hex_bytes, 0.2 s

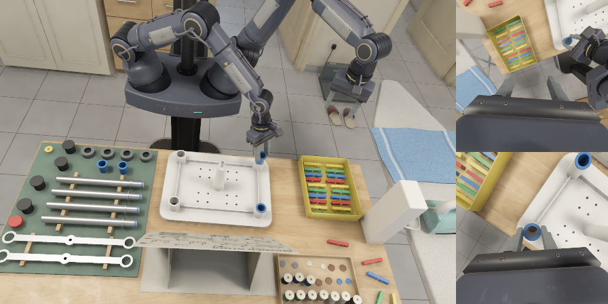R 248 946 730, 19 95 -24, -78 0 -63, 37. L 438 680 727, 0 100 0, -90 0 44, 66. Base. Camera 1061, 10 79 61, 99 -13 0

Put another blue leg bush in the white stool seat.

7F78018177F283A7FCCDF80080080080080080066C800800800
